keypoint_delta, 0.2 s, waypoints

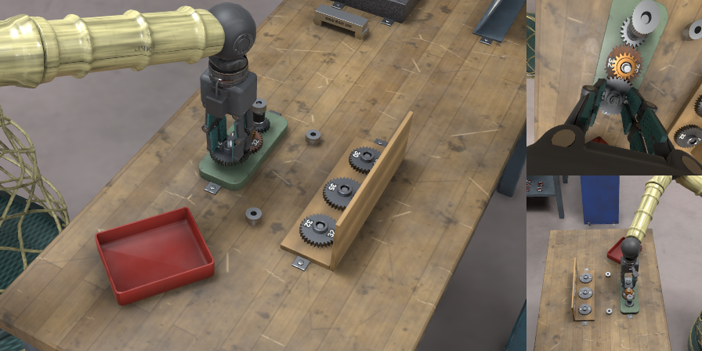R -37 974 1024, 0 100 0, 88 0 -48, 38. Base. Camera 1042, 2 72 69, 100 -2 0

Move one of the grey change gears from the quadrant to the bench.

R501502500532500481466500517 B500500500
